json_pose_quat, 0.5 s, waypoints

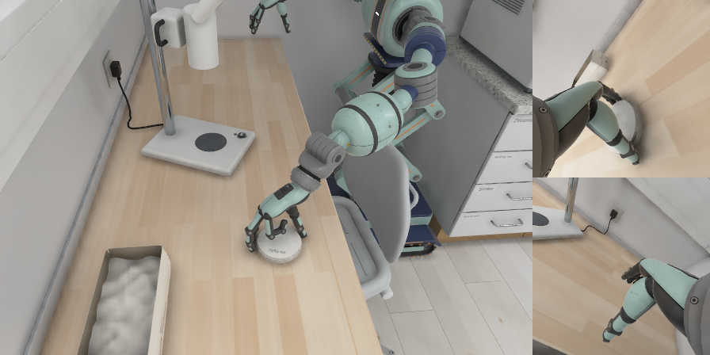R 495 29 1041, 0 0 -100, 100 0 0, 96, tips 15 -12 123, 21 106 124, 4 106 125, -13 107 122. L 556 791 863, -5 30 -95, -98 -20 -1, 96, tips 15 12 123, 24 -106 124, 6 -107 125, -10 -40 66. Camera 648 1326 1511, -9 -75 -66, -100 10 2
{"right": {"position": [0.495, 0.029, 1.041], "rotation": [0.001, 0.708, 0.707, 0.000], "gripper": 0.096, "thumb": [0.015, -0.012, 0.123], "index": [0.021, 0.106, 0.124], "middle": [0.004, 0.106, 0.125], "ring": [-0.013, 0.107, 0.122]}, "left": {"position": [0.556, 0.791, 0.863], "rotation": [0.103, -0.766, 0.624, 0.115], "gripper": 0.096, "thumb": [0.015, 0.012, 0.123], "index": [0.024, -0.106, 0.124], "middle": [0.006, -0.107, 0.125], "ring": [-0.010, -0.040, 0.066]}}

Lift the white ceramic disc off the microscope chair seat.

{"left": {"position": [0.556, 0.793, 0.863], "gripper": 0.084, "thumb": [0.015, -0.003, 0.126], "index": [0.023, -0.093, 0.126], "middle": [0.006, -0.097, 0.125]}}
